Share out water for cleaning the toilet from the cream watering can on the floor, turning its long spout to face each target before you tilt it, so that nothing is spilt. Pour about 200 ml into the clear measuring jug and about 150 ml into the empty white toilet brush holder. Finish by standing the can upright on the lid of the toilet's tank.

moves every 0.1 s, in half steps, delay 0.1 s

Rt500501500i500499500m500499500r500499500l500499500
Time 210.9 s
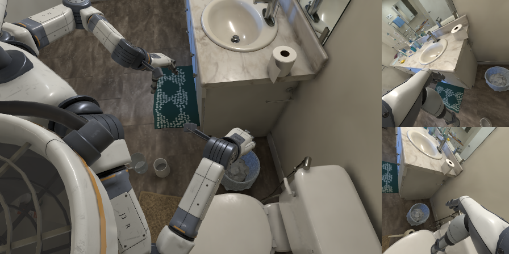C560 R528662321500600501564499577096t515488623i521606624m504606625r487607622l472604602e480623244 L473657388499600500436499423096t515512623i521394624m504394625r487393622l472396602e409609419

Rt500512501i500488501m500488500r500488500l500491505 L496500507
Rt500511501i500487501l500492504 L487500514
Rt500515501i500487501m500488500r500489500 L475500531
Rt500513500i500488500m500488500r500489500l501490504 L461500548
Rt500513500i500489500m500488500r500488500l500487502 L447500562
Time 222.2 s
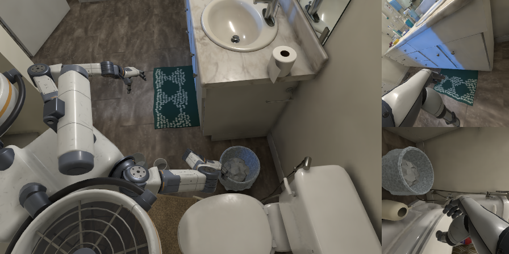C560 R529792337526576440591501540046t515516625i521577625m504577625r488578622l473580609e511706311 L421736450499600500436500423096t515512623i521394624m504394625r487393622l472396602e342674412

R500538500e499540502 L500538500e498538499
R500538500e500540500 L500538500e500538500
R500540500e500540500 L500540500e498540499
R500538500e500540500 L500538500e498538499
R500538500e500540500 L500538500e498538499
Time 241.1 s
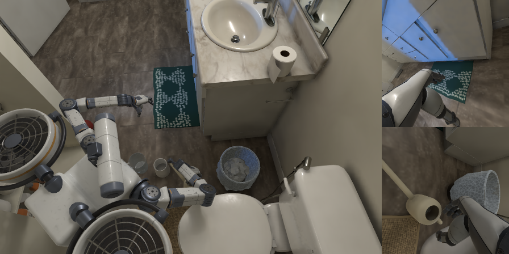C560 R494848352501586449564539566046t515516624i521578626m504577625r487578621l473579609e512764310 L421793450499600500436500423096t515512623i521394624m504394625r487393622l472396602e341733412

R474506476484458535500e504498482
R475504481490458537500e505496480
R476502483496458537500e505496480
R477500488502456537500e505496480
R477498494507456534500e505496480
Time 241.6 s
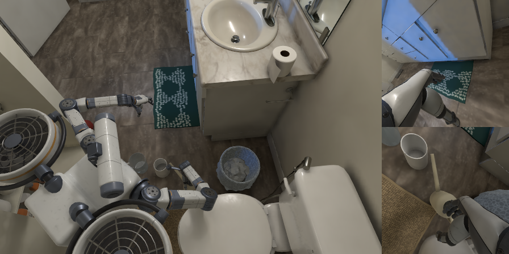C560 R486850344497577436514564576046t515516624i521578626m504577625r487578621l473579609e513763305 L421793450499600500436500423096t515512623i521394624m504394625r487393622l472396602e341733412

R481496500512458534500e503496480
R484496505517460531500
R488494511522462529500
R493492515526464524500
R498492518529468520500
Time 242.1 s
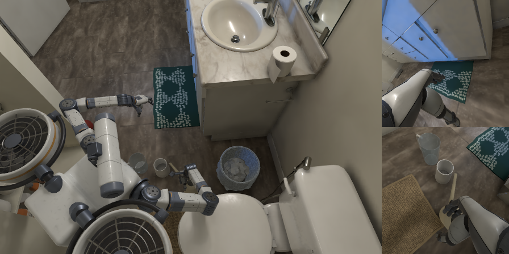C560 R481849345497584446465550579046t515516624i521578626m504577625r487578621l473579609e514762300 L421793450499600500436500423096t515512623i521394624m504394625r487393622l472396602e341733412

R499492521530472517500
R505492523532476513500
R507492523531478508500
R511492523530480504500
R511490523529484501500
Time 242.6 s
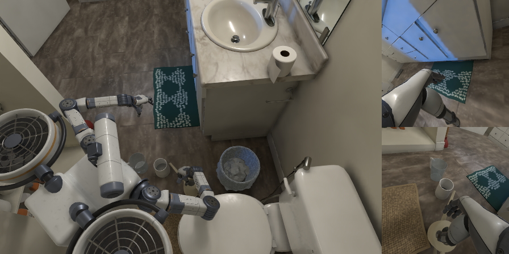C560 R481847352496595470440521577046t515516624i521578626m504577625r487578621l473579609e514761295 L421793450499600500436500423096t515512623i521394624m504394625r487393622l472396602e341733412

R514492522525488500500e503492491
R514492520523488499500e504490493
R513492517520490498500
R511494512516494497500
R509496510512496496500
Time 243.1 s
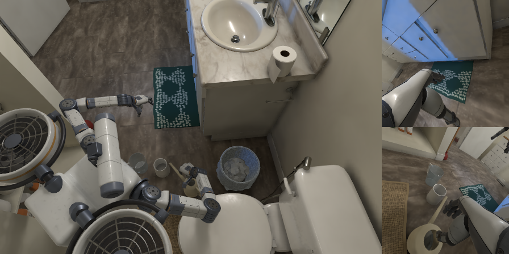C560 R485845359498600493430503572046t515516624i521578626m504577625r487578621l473579609e515760292 L421793450499600500436500423096t515512623i521394624m504394625r487393622l472396602e341733412

R506498506507498498500
R505500504504498499500
hold
R500500500
hold
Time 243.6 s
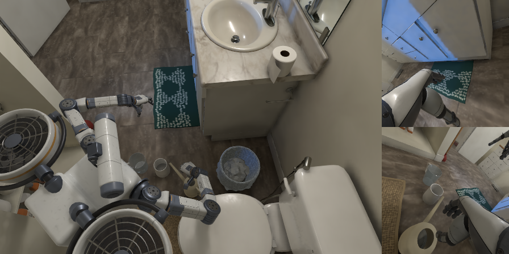C560 R487844361500600500429500570046t515516624i521578626m504577625r487578621l473579609e514760291 L421793450499600500436500423096t515512623i521394624m504394625r487393622l472396602e341733412

hold
R500508500
R499520497500502500500
R497534495
R499546491500504500500
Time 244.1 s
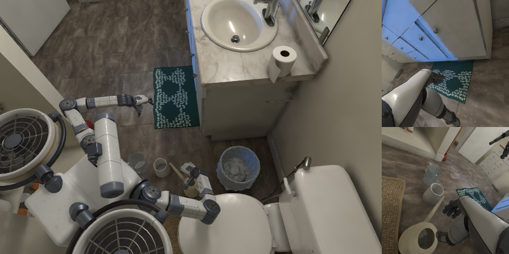C560 R486846360500600500429500570046t515516624i521578626m504577625r487578621l473579609e514761291 L421793450499600500436500423096t515512623i521394624m504394625r487393622l472396602e341733412

R499550491500504500500
R498552493500504500500
R499548496
R501546498
R500536500e487520514
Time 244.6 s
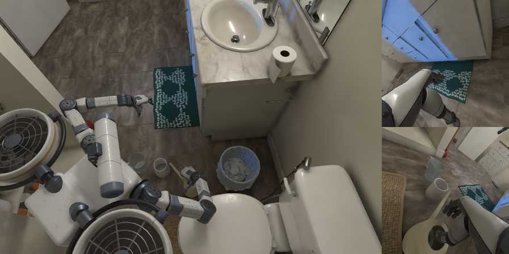C560 R486859358500600500431500573046t515516624i521578626m504577625r487578621l473579609e510768293 L421793450499600500436500423096t515512623i521394624m504394625r487393622l472396602e341733412

R500528500e490514511
R502522501e491514508
R498520499e490512505
hold
R500504500
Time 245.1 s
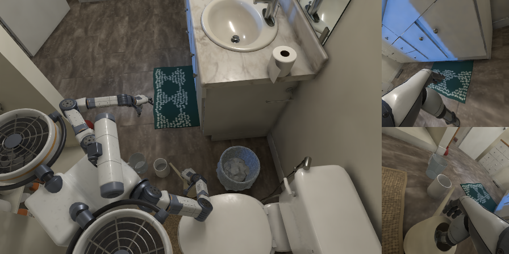C560 R486867358500600500431500572046t515516624i521578626m504577625r487578621l473579609e506773296 L421793450499600500436500423096t515512623i521394624m504394625r487393622l472396602e341733412

hold
hold
Rt500505500i500494500m500495500r500495500l500495500
hold
Rt500505500i500494499
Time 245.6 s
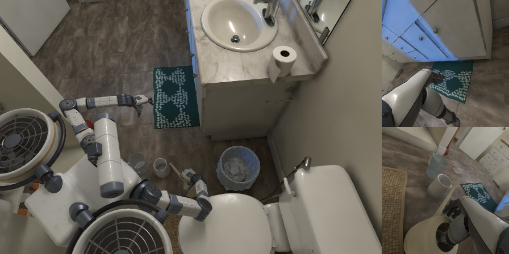C560 R486868358500600500431500573045t515517624i521576626m504576625r488577621l472578609e506773296 L421793450499600500436500423096t515512623i521394624m504394625r487393622l472396602e341733412

Rt500504500i500493499m499495500r500495500l500495500
Rt500504500i500494500l500495500
Rt500504500m500495500r500496500l500495500
Rt500504500i500496500m500495500r500496500l500495500
Rt500504500i500494500m500495500r500496500l500495500
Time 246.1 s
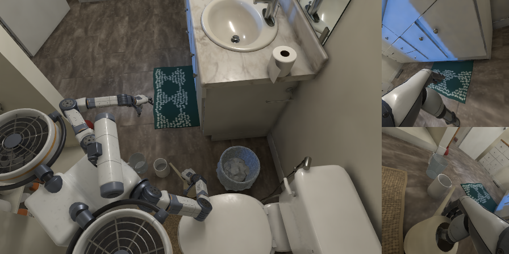C560 R486868358500600500431500573030t515523624i521567625m504569625r488570621l472571609e506773296 L421793450499600500436500423096t515512623i521394624m504394625r487393622l472396602e341733412

Rt500505500m500495500r500496500l500495500
Rt500505500i500500499m500501500r500496500l500495500
Rt500505500r500496500l500495500
Rt499505500i500501500r500496500l500495500
Rt499505500i500501500r500496500l500494500
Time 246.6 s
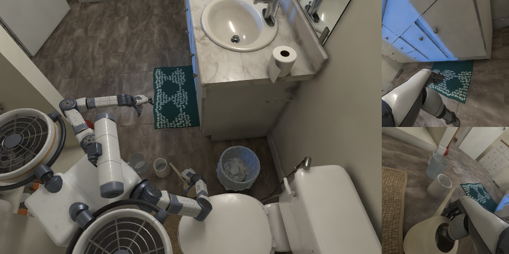C560 R486868359500600500431500573020t516531625i521565625m504567626r488563621l472562609e506773296 L421793450499600500436500423096t515512623i521394624m504394625r487393622l472396602e341733412

Rt500505500i500501500r500495500l500494500
Rt500505500r500501500l500494500
Rt500505500
Rt500505500
Rt500505500
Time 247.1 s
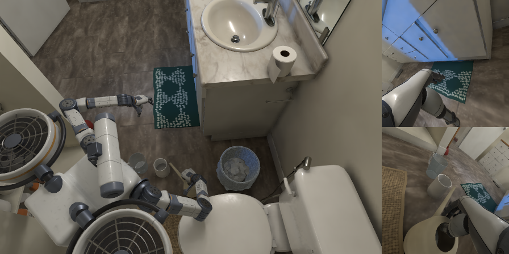C560 R486868358500600500431500572014t515538625i521566625m504567625r487562622l472554609e506773296 L421793450499600500436500423096t515512623i521394624m504394625r487393622l472396602e341733412

Rt501506497i500497499m500498499r500499500l500509500
Rt502519492i499490498m500494498r500497499l501510500
Rt504530484i499484495m501490496r501495498
Rt505531483i499481494m501488496r501494498
Rt504530482i499478491m501487495r501494498
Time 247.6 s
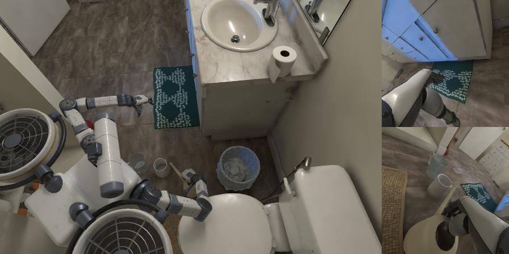C560 R486868358500600500431500572007t515544623i521565625m504567625r487562622l472561609e506773296 L421793450499600500436500423096t515512623i521394624m504394625r487393622l472396602e341733412

Rt502520489i499481493m500489496r500496499
Rt500513494i499483494m500491497
Rt499511496r500497499
Rr500499500
hold
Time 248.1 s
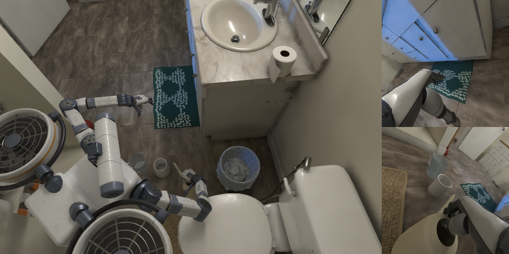C560 R486868358499600500431499573000t517550620i521564625m504563625r488558620l473563609e506774296 L421793450499600500436500423096t515512623i521394624m504394625r487393622l472396602e341733412

hold
hold
hold
R502496501
Rt499513494i499483494m501492497r500498499
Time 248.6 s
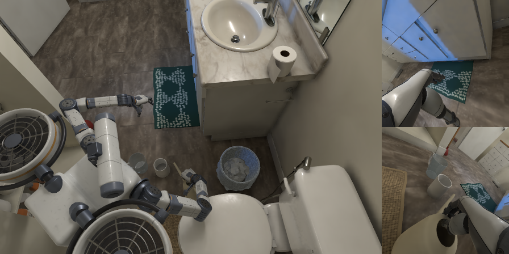C560 R486868358500600500431499573000t517549621i521564625m504564625r488558621l473563609e506774296 L421793450499600500436500423096t515512623i521394624m504394625r487393622l472396602e341733412

R502496501
hold
hold
R502494501 L500496500
R502482501e503482503 L500486500e498488499
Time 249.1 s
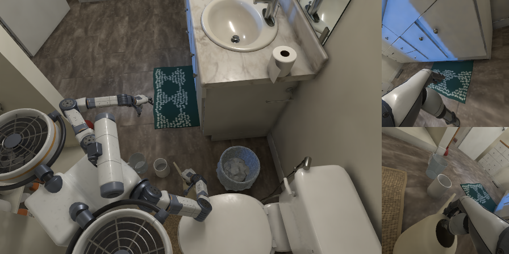C560 R486868358499600501431499573001t516548621i520564625m504564625r487558620l473563609e506774296 L421793450499600500436500423096t515512623i521394624m504394625r487393622l472396602e341733412

R502468501e503466503 L500472500e498470499
R501454503t499517492i500482493m500492496e504454501 L500458500e498458499
R500442500t500521489i500480492m500491495e510446497 L500448500e498456499
R500440500t501524487i499478491m501490495e510444497 L500450500e498456499
R502448501t502525486m501489495r501497499e506450500 L500454500e498456499
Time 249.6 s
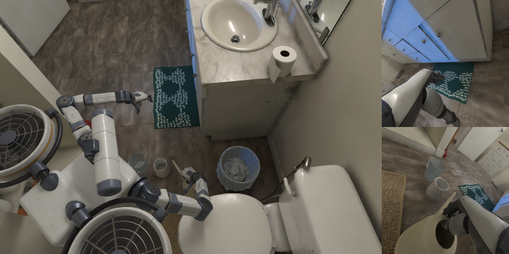C560 R486858359499600501431499573001t515547622i521564625m504563624r487558620l473563609e507765295 L421784450499600500436500423096t515512623i521394624m504394625r487393622l472396602e341725411

R502456501t502523487i499478490e503456503 L500460500e498458499
R502456501497500497500t502520489i500477490e503454503 L500458500e498460499
R502458501e503454503 L498460499e498458499
R502458501e503456503 L500460500e498458499
R503460499e503458503 L500462500e500462500
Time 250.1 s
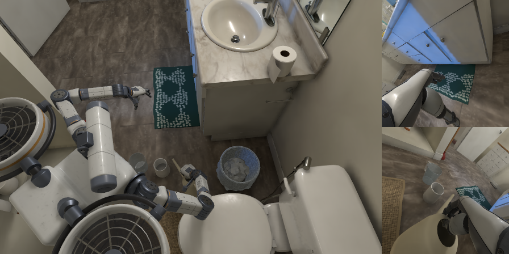C560 R486846359500600500431500573000t515550620i521563625m504563624r488557620l473563609e507753295 L421772450499600500436500423096t515512623i521394624m504394625r487393622l472396602e341713411

R501462498e501460503 L500466500e500462500
R501472498t501519490e496466505 L500474500e500464500
Re497484509 Le500480500
hold
hold
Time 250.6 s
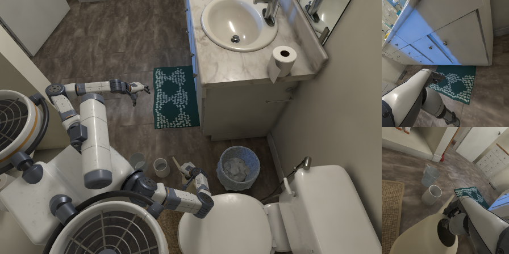C560 R486839358500600500431500573000t515550620i521563624m504563624r488557620l473563609e506745295 L421765450499600500436500423096t515512623i521394624m504394625r487393622l472396602e341704412

hold
R502494501
Rt501518491m501489495
R496498501
R486500497
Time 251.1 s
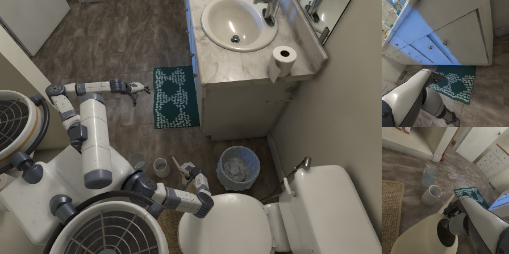C560 R486839359500600500431500573000t515550620i521563624m504563624r488557620l473563609e506745295 L421765450499600500436500423096t515512623i521394624m504394625r487393622l472396602e341704412

R472502495498498499500
R462502493
R448506491499496497500
R439508488499496497500e500502513
R430510487498496499500e498502518
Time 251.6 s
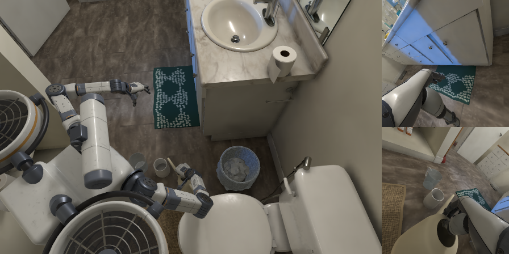C560 R477840357500600500430500571000t515549621i521563624m505562624r488557620l473563609e505745296 L421765450499600500436500423096t515512623i521394624m504394625r487393622l472396602e341704412

R427510486499496497500e495506521
R422510486499496497500e485518514
R422510486498496499500e470532494
R422510486498496499500e456542479
R424510487499496497500e450544473
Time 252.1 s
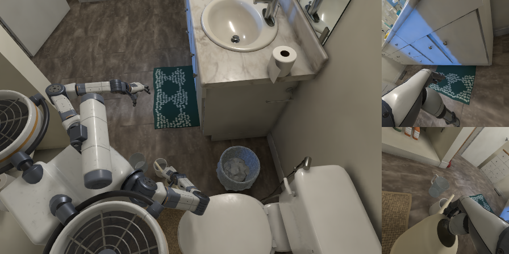C560 R456844353501600501427500568000t515549621i521563624m505562624r488557620l473563609e502750298 L421765450499600500436500423096t515512623i521394624m504394625r487393622l472396602e341704412

R425510489e444542477
R425508496497496497500e444538485
R432508513496496494500
R441508531494498494500
R456506538494500494500t502520490i499477489m500489494r500498499
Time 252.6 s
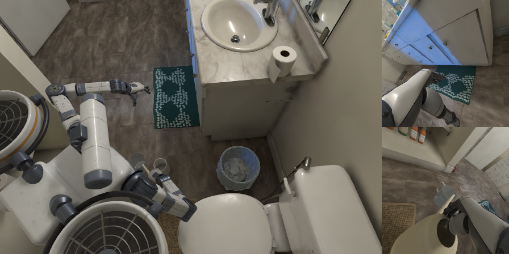C560 R436848352502600500425502566000t515549621i521563624m505562624r488557620l473563609e487761294 L421765450499600500436500423096t515512623i521394624m504394625r487393622l472396602e341704412

R469504536494500494500
R481502525
R489498515495500496500t501521489i505475489m501490496r500501501
R494496506
R497496503
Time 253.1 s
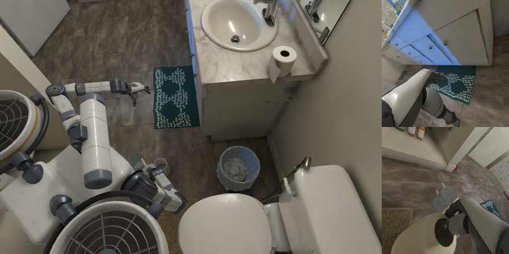C560 R428850359506600496425507566000t516548621i515563624m503562623r488555619l473563609e478765301 L421765450499600500436500423096t515512623i521394624m504394625r487393622l472396602e341704412

Rt500521489r500503501
hold
hold
Rt500521489r500499500
R500498500
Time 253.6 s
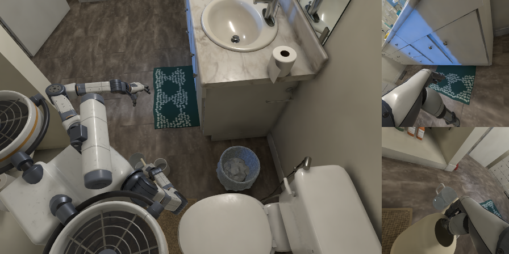C560 R428850360506600496425507566000t516549621i516563624m503562624r488559621l473563609e478765302 L421765450499600500436500423096t515512623i521394624m504394625r487393622l472396602e341704412

R500500500
Rt499521489m501490495r500501500
hold
hold
R498494499497498497500r500499499
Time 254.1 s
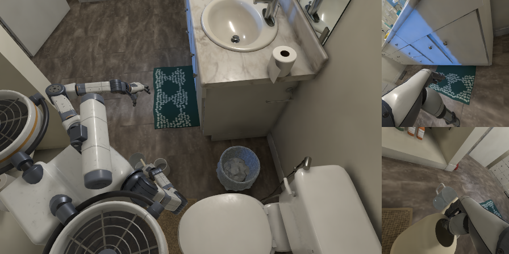C560 R428850359506600496425507566000t515549621i516563624m503562624r488558621l473563609e478765302 L421765450499600500436500423096t515512623i521394624m504394625r487393622l472396602e341704412

R497494501495498496500
R495492503491496495500r500497499
R495490503487496494500
R493490502487494494500
R493490502488494492500r500501501
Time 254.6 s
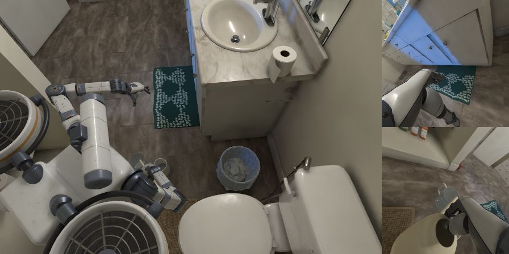C560 R427849359508599491423512563000t515549621i516563624m503562624r488556620l473563609e477765304 L421765450499600500436500423096t515512623i521394624m504394625r487393622l472396602e341704412

R493490502488494492500
R493490502488496492500r500503501
R496494501489496494500
R496494501493498496500
Ri504476489r500499499
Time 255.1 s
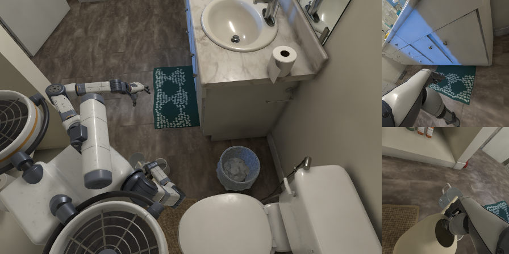C560 R425848359513598484422521559000t514549621i516563624m503562624r488558621l473563609e476765309 L421765450499600500436500423096t515512623i521394624m504394625r487393622l472396602e341704412

hold
Rr500497499
hold
hold
R499494502495500496500r500500501
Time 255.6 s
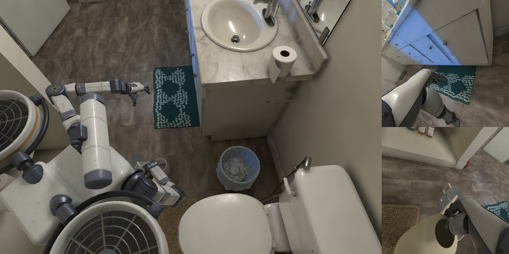C560 R425848359514597483421522558000t514548621i517563624m504562624r488557620l473563609e475765309 L421765450499600500436500423096t515512623i521394624m504394625r487393622l472396602e341704412

R499492504494500494500
R497488508492500493500r500502500
R497484508491500490500i503476490r499504501
R495482509489500490500
R495482509489500490500r500498499
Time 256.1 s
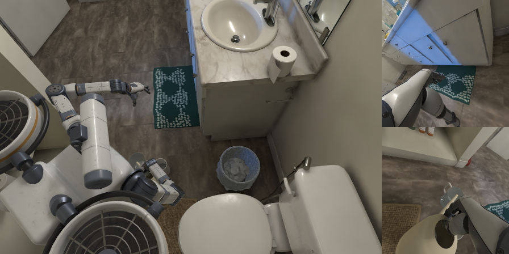C560 R425846360517596478422527557000t513548621i516563624m504563624r488559621l473563609e474765311 L421765450499600500436500423096t515512623i521394624m504394625r487393622l472396602e341704412

R496486507490500492500
R499492504494500494500
R499494502
hold
hold
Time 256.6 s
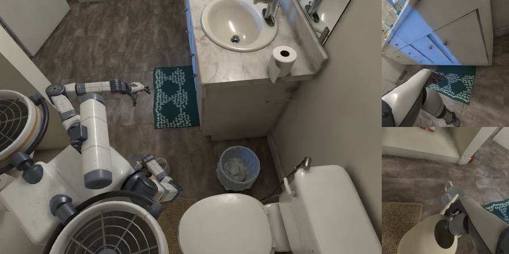C560 R424844361522594473424533555001t513547621i516563624m503563624r488558620l473563609e472765315 L421765450499600500436500423096t515512623i521394624m504394625r487393622l472396602e341704412

hold
hold
hold
hold
R501494504494500494500
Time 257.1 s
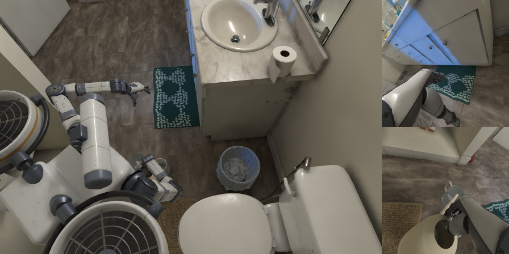C560 R424844361522594474424533555001t513547621i516563624m503563624r488558620l473563609e472765315 L421765450499600500436500423096t515512623i521394624m504394625r487393622l472396602e341704412

R502494507491500490500t503523488m500489495r500498499
R502494507
hold
Rm502491496
hold
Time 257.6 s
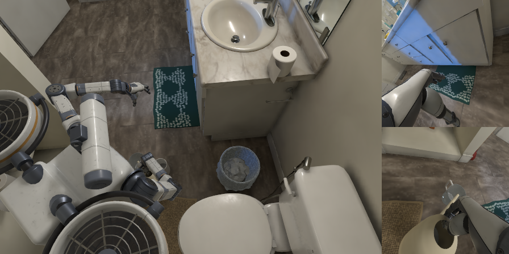C560 R425843362524593471425537554001t513547622i516563624m502563623r488557620l473563609e471765317 L421765450499600500436500423096t515512623i521394624m504394625r487393622l472396602e341704412

hold
hold
hold
R499492504494500494500
R496490505492500493500
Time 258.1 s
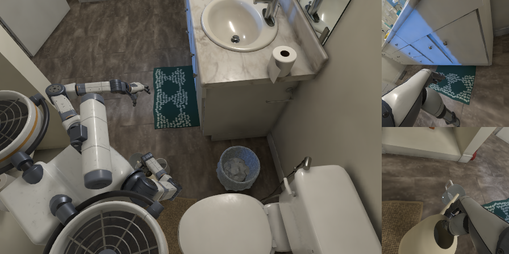C560 R425843362524593471425537554002t513547622i516563624m503563623r488557620l473563609e471765317 L421765450499600500436500423096t515512623i521394624m504394625r487393622l472396602e341704412

R497492503494500494500
R500496500
hold
hold
hold
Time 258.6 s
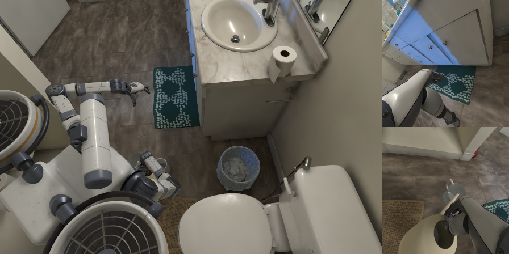C560 R424842363527591468426540553002t513547622i516563624m503563623r488557620l473563609e470764319 L421765450499600500436500423096t515512623i521394624m504394625r487393622l472396602e341704412

hold
hold
R499494504494500494500
R498492506490500492500
hold
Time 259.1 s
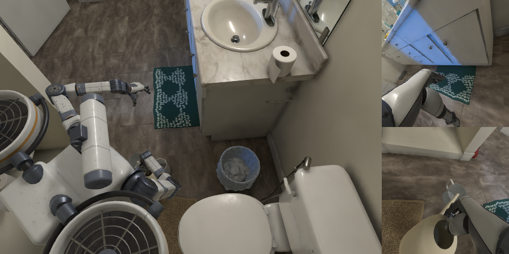C560 R424842363527591468426541553002t513547622i516563624m503563623r488557620l473563609e469764319 L421765450499600500436500423096t515512623i521394624m504394625r487393622l472396602e341704412

Rt504524487i504476490r500498499
hold
hold
Rt503524488i502478491
hold
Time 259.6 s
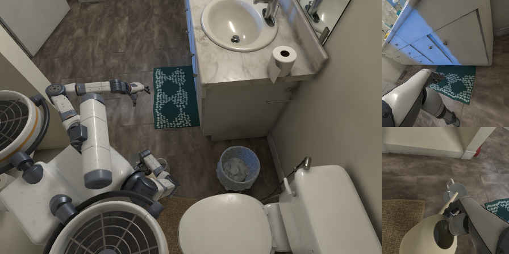C560 R424842363528590466426543552002t515547621i519563625m503563623r487557620l473563609e469764321 L421765450499600500436500423096t515512623i521394624m504394625r487393622l472396602e341704412

Ri500479492
R499494502496500494500i497483493
R496492505492500491500
R496492505492500491500
Rt503525487i498481493m501490497
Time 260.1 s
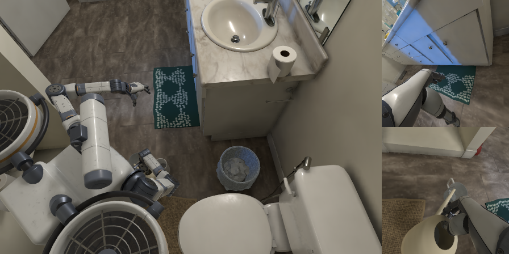C560 R424841363530589465427545552003t515546622i523563625m503564623r487558620l473563609e468764322 L421765450499600500436500423096t515512623i521394624m504394625r487393622l472396602e341704412

hold
hold
hold
hold
hold
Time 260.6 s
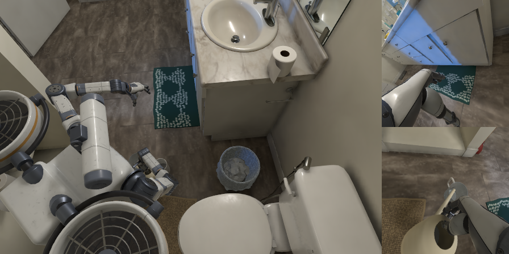C560 R424841364531588463428547551003t515546622i523564625m504564624r487558620l473563609e467764323 L421765450499600500436500423096t515512623i521394624m504394625r487393622l472396602e341704412

hold
R510496514494500494500
R517498525492500491500
R513496519
R504496506
